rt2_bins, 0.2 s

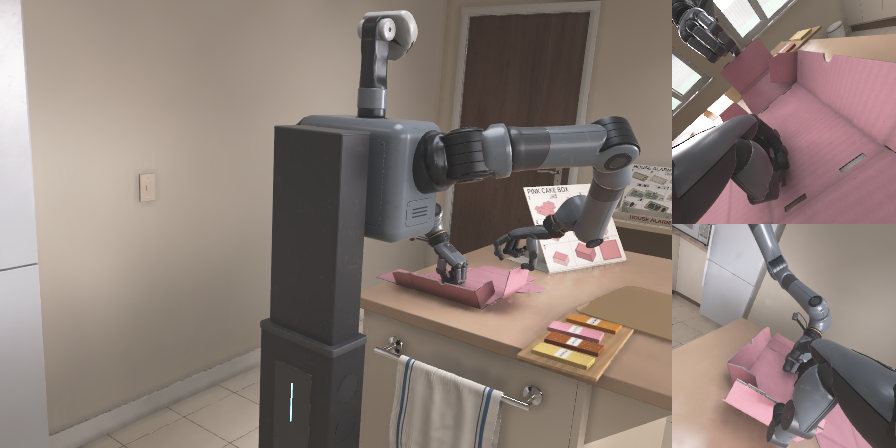R 498 -160 123, -15 20 -97, 2 98 20, 28, tips 17 16 107, 27 78 109, 6 44 75, -13 40 66. L 537 44 -3, 1 -1 -100, 1 100 -1, 0, tips 14 -48 102, 24 -43 103, 6 -43 73, -13 -40 67. Base. Camera -1009 -811 557, 74 63 -22, 65 -75 5

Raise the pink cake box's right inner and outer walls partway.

0 128 157 134 129 128 128 178 128 127 128 128 128 128 128 128 128 128 128 128 128 128 128 128 128 128 255 128 128 128 128 128 128 128 128 128 128 128 128 128 128 128
